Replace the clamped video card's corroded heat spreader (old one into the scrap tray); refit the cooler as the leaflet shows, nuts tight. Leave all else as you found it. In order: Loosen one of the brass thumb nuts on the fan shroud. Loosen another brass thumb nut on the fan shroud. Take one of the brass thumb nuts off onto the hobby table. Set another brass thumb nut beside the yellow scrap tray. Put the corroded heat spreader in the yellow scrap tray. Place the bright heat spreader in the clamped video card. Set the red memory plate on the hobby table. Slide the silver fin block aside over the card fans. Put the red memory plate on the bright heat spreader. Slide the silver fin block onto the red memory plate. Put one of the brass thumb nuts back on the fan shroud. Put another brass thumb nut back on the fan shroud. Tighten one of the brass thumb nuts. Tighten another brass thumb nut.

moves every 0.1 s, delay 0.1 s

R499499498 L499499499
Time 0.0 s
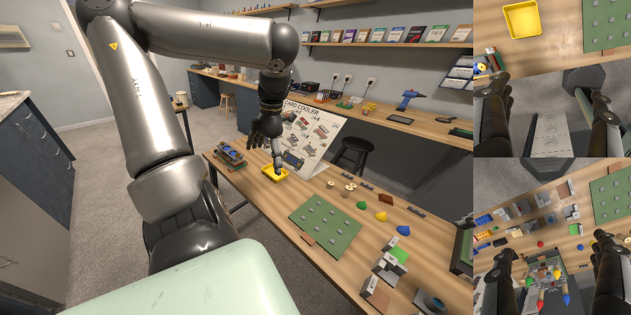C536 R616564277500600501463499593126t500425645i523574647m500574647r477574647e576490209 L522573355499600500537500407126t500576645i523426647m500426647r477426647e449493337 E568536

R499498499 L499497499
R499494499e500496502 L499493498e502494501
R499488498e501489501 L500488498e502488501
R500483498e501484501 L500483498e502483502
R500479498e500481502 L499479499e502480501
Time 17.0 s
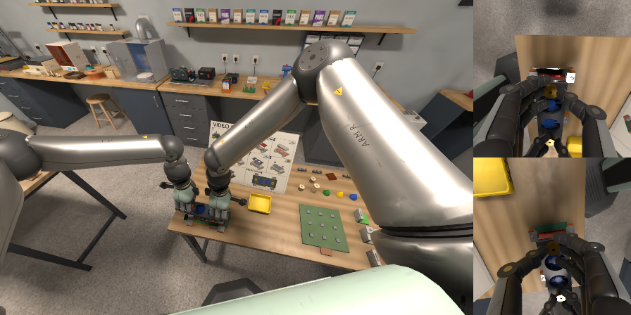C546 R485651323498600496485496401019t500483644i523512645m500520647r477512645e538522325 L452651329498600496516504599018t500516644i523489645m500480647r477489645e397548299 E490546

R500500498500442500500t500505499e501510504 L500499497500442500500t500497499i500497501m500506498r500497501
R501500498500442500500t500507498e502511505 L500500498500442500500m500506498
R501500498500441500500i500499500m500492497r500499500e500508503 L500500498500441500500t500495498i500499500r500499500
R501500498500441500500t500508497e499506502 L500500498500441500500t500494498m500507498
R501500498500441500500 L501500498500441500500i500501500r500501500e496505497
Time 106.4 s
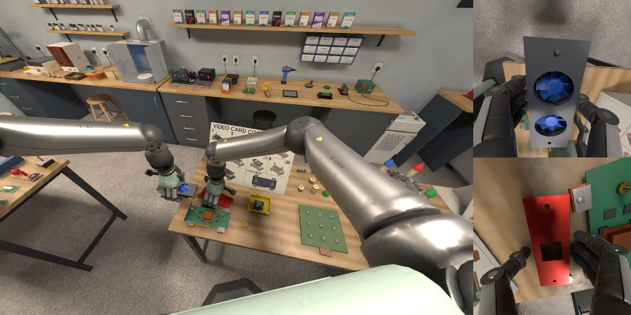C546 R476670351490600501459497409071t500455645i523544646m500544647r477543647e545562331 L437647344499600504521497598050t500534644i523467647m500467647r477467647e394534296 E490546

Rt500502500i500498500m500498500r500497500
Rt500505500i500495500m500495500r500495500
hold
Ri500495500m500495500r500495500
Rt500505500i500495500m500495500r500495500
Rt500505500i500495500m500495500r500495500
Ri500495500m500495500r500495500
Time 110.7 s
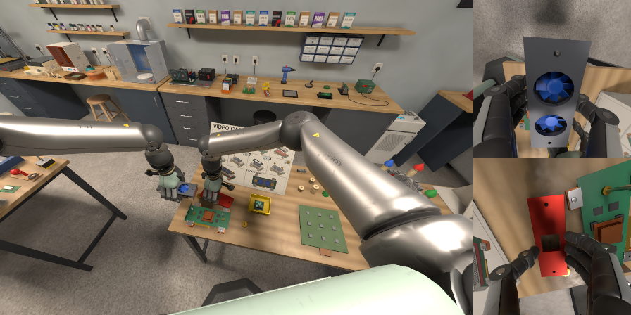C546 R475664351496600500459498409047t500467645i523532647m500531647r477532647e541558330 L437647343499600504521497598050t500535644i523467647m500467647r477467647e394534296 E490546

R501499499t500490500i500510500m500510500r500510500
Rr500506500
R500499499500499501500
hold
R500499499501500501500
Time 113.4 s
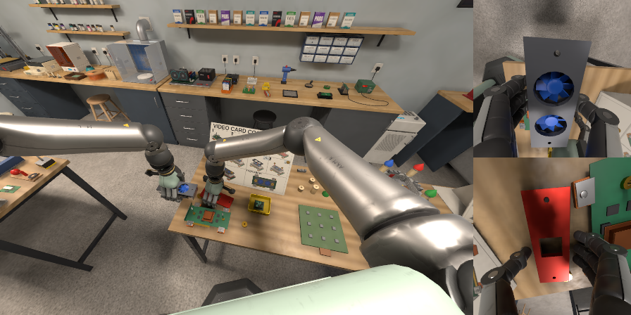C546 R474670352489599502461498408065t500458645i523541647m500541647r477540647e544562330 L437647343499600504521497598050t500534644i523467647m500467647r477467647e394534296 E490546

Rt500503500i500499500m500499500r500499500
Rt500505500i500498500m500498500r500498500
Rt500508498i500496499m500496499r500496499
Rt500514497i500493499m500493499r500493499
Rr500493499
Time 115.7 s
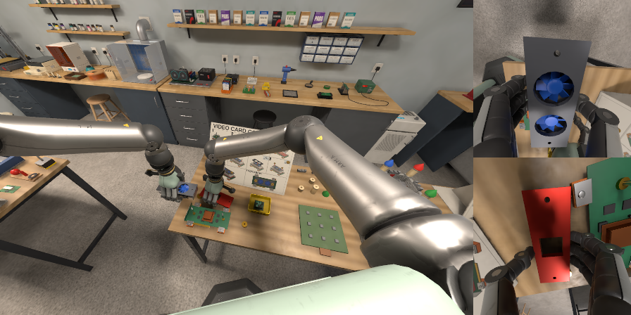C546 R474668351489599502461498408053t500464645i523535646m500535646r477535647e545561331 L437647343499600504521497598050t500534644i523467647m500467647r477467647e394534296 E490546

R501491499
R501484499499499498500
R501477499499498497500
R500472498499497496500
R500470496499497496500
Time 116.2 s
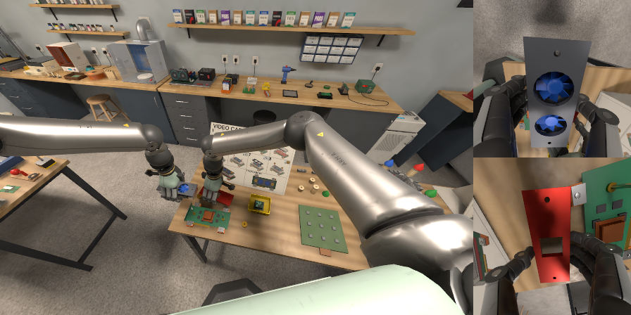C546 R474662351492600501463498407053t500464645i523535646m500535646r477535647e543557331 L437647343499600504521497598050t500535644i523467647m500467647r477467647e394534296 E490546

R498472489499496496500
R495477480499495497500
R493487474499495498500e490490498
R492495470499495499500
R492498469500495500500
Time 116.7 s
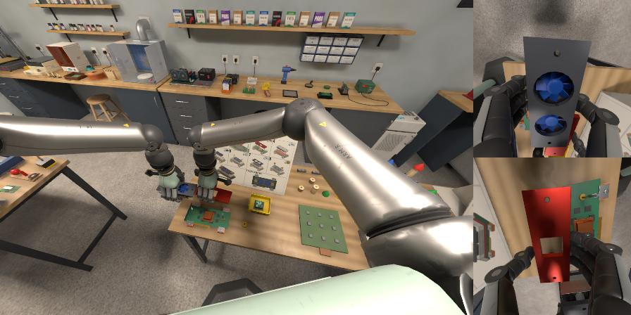C546 R472650344498600499471499404053t500464645i523535646m500535646r477535647e539549330 L437647343499600504521497598050t500535644i523467647m500467647r477467647e394534296 E490546

R493499469500495500500
R494499472500495500500
R495499476500496500500
R496500483
R498502491
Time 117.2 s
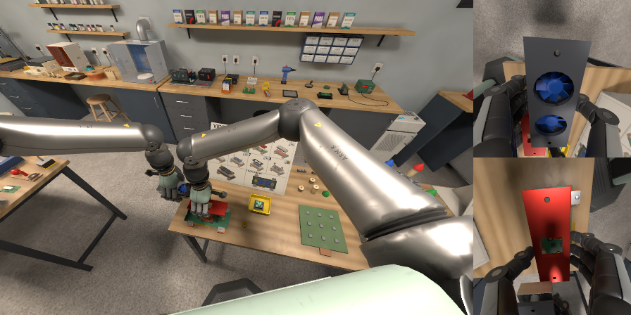C546 R467650328499600499480499402053t500464645i523535646m500535646r477535647e536549329 L437647344499600504521497598050t500535644i523467647m500467647r477467647e394534296 E490546

R500501496499499500500
hold
hold
hold
R501500498501501500500
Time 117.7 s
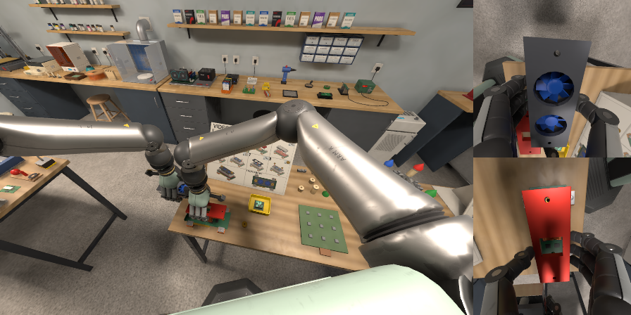C546 R467651327499600498481498402053t500464645i523535646m500535646r477535647e535550329 L437647343499600504521497598050t500535644i523467647m500467647r477467647e394534296 E490546

R501501498
R501502498501500501500
R501502499
R502502500
R502502500
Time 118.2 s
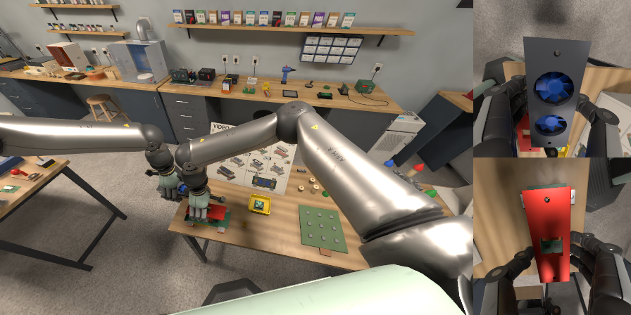C546 R467653327498600499480499402053t500464645i523535646m500535646r477535647e535551329 L437647343499600504521497598050t500535644i523467647m500467647r477467647e394534296 E490546

R501503499
R501502498
R501500499
hold
hold
hold
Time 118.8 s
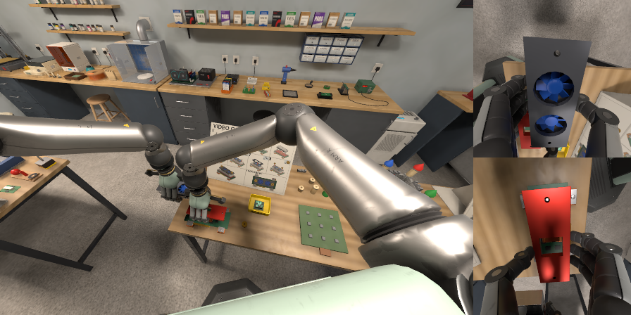C546 R467654327498600499480499402053t500464645i523535646m500535646r477535647e535552329 L437647343499600504521497598050t500535644i523467647m500467647r477467647e394534296 E490546

R501501499
R501505499
R501509499
R501512499
R501514499
R502513499
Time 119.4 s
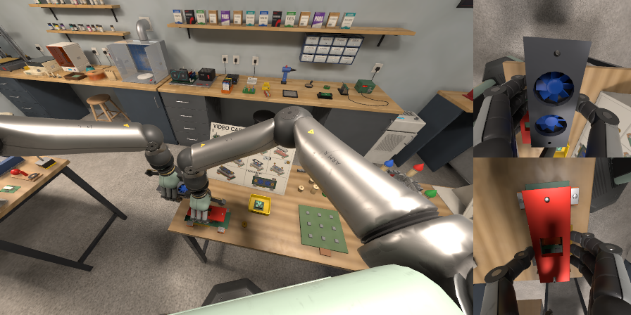C546 R467659327498600499480499402053t500464645i523535646m500535646r477535647e534556329 L437647344499600504521497598050t500535644i523467647m500467647r477467647e394534296 E490546

R502510499
R501508499
R500506499
R501505499
R501505499
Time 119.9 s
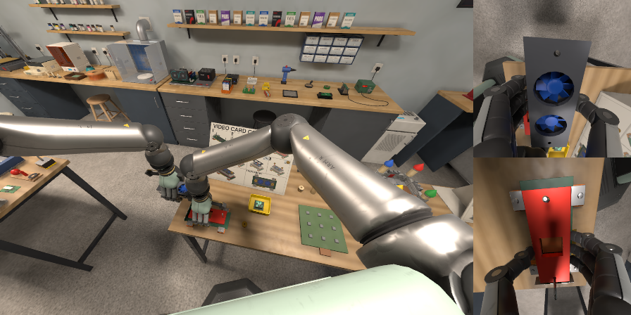C546 R467665327498600499480499402053t500464645i523535646m500535646r477535647e533559328 L437647343499600504521497598050t500535644i523467647m500467647r477467647e394534296 E490546

R501504499
hold
hold
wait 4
R502498499
hold
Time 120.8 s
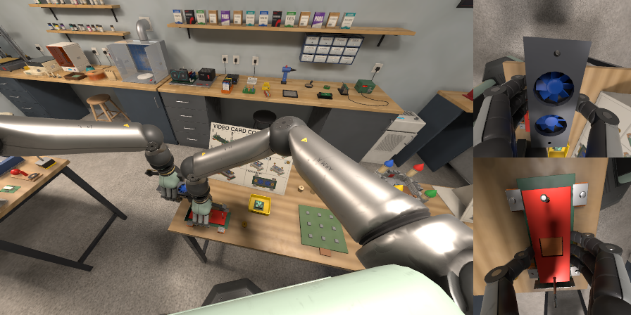C546 R467667327498600499480499402053t500464645i523535646m500535646r477535647e533560328 L437647343499600504521497598050t500535644i523467647m500467647r477467647e394534296 E490546

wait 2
R501499499t500507499i500496500m500496500r500496500
Rt500499500i500499500m500499500r500499500
Ri500501500m500501500r500501500
hold
Rt500499500i500501500m500501500r500501500
Ri500502500m500502500r500502500
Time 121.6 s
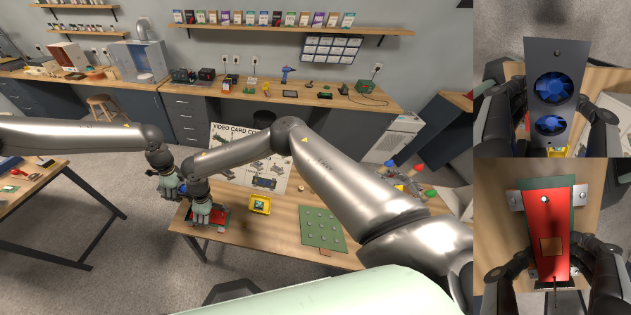C546 R467667327498600499480499402057t500461645i523536647m500536647r477536647e533560328 L437647344499600504521497598050t500535644i523467647m500467647r477467647e394534296 E490546

Rt500495500i500505500m500505500r500505500
Rt500492500i500506500m500507500r500507500
Rt500494500i500505500m500505500
Rt500497500m500503500r500503500
hold
Ri500501500
hold
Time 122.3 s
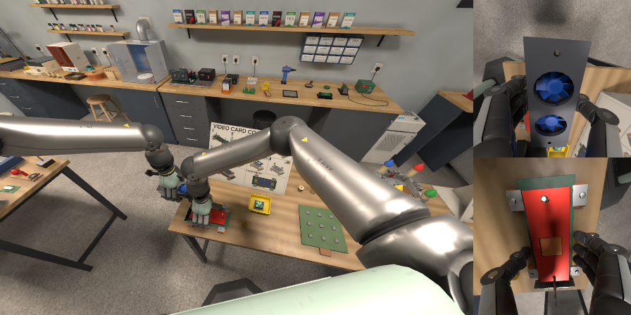C546 R467667327498600499480499402069t500456645i523543647m500543647r477543647e533560328 L437647344499600504521497598050t500535644i523467647m500467647r477467647e394534296 E490546

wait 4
R502498499
R502496499
R501495499
R501496499
hold
hold
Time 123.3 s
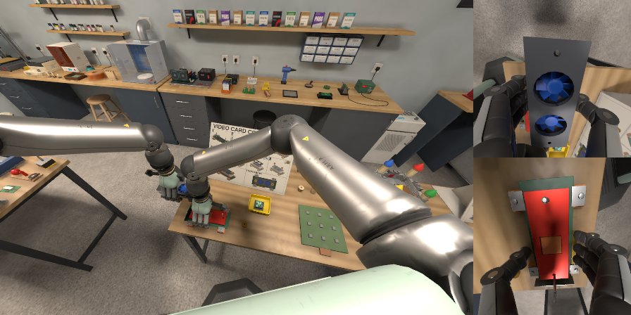C546 R467665327498600499480499402069t500456645i523543647m500543647r477543647e534559328 L437647344499600504521497598050t500535644i523467647m500467647r477467647e394534296 E490546

hold
R501494499
R502487499e501489501
R503476499
R504467498
R509462497
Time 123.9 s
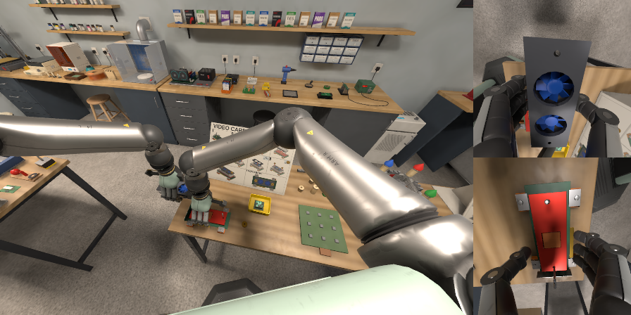C546 R468656326498600500480499402069t500456645i523543647m500543647r477543647e536552329 L437647344499600504521497598050t500535644i523467647m500467647r477467647e394534296 E490546

R518464496
R533475493 L504498498
R546491490500500499500 L507498496
R554498489 L512499493
R555499489e546496501 L517499490
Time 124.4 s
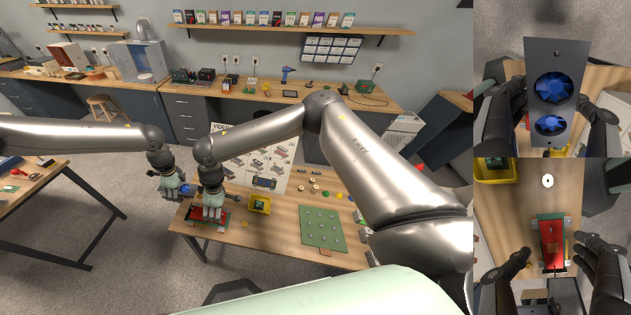C546 R486645323498600500480500402069t500456645i523543647m500543647r477543647e554546332 L439647342499600504521497598050t500535644i523467647m500467647r477467647e395534296 E490546

R555499488e547494498 L523499486
R552498488e546497495 L526500483
R546498490 L527500483
R538499491 L528500483
R526499494501500499500 L528500483
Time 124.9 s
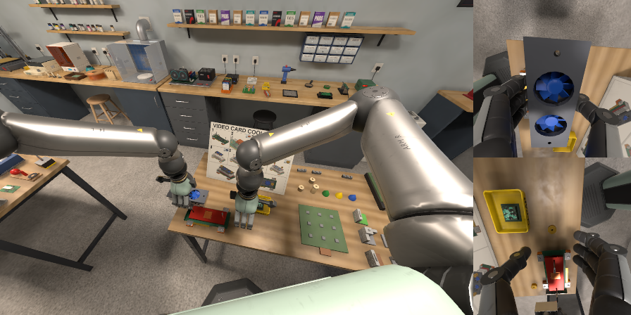C546 R510644318498600500480500402069t500456645i523543647m500543647r477543647e575543330 L451647335499600504522496598050t500535644i523467647m500467647r477467647e398534299 E490546

R516500496 L528500483
R507499498 L526500484
L525501484
L521505487e515504508
L514508490e511505506
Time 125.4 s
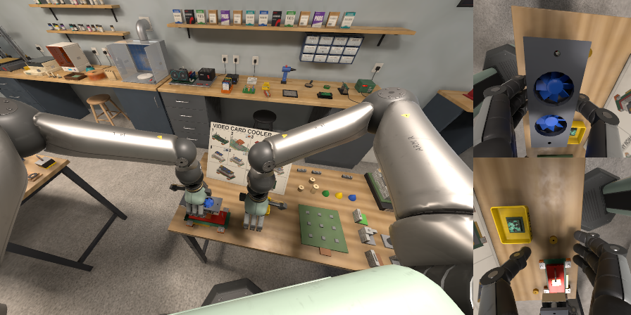C546 R516644317499600501480501402069t500456645i523543647m500543647r477543647e582543328 L465648327498600504522496598050t500535644i523467647m500467647r477467647e407536303 E490546

R499500499 L507508494e507506504
L501506497e503506502
L499502499e501504501
L499500499e499502500
hold
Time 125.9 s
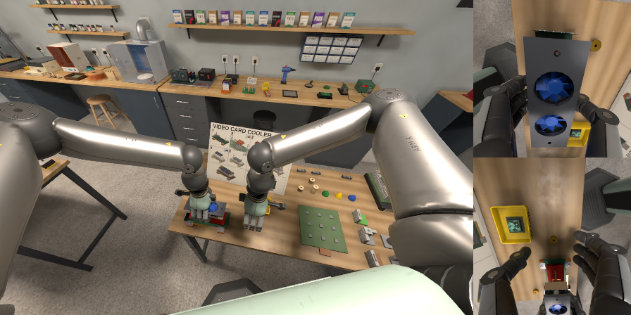C546 R516645317499600501480501402069t500456645i523543647m500543647r477543647e582544329 L468652325498600504522496598050t500535644i523467647m500467647r477467647e410539305 E490546

hold
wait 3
R499500499
hold
hold
hold
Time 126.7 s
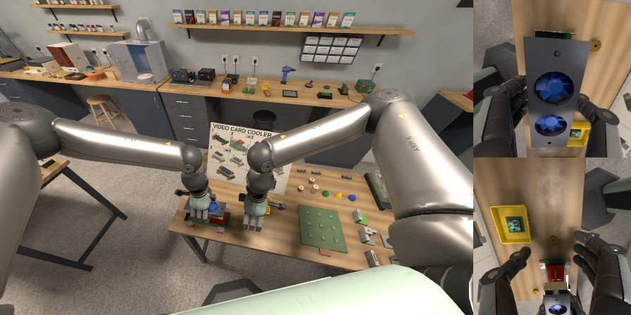C546 R516645317499600501480501402069t500456645i523543647m500543647r477543647e582544329 L468652325499600504522496598050t500535644i523467647m500467647r477467647e410539305 E490546

L500500499
L500502499
L500503499
L500503499
L500502499
L500502499
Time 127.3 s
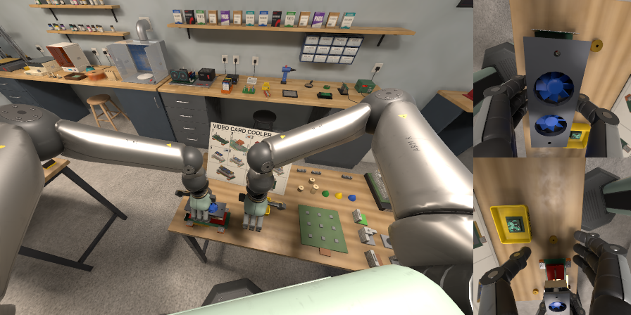C546 R516645317499600501480501402069t500456645i523543647m500543647r477543647e582544329 L468654325499600504522496598050t500535644i523467647m500467647r477467647e410541306 E490546

L500502499
L500502499
hold
hold
hold
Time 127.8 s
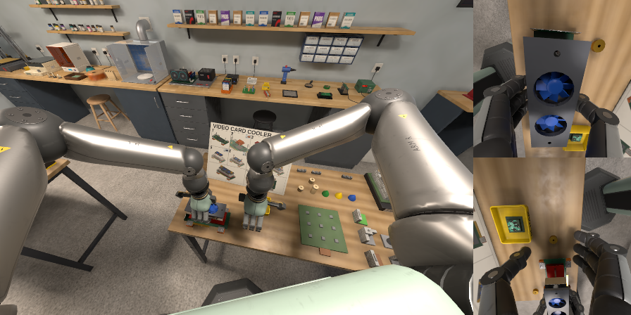C546 R516645317499600501480501402069t500456645i523543647m500543647r477543647e582544329 L468656326499600504522496598050t500535644i523467647m500467647r477467647e410542306 E490546

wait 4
L499500499499500500500
L499502499
L500504499499500499500
L500504499
L499504499
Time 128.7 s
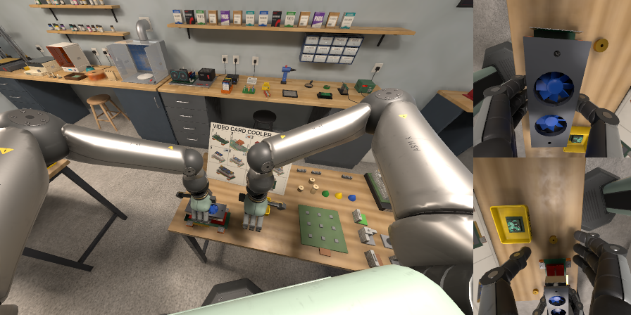C546 R516645317499600501480501402069t500456645i523543647m500543647r477543647e582544329 L468658326500600502522498598050t500535644i523467647m500467647r477467647e410543306 E490546

L499504499499500499500
L500504499
L500504499499500500500
L500504499499500500500
L500503499
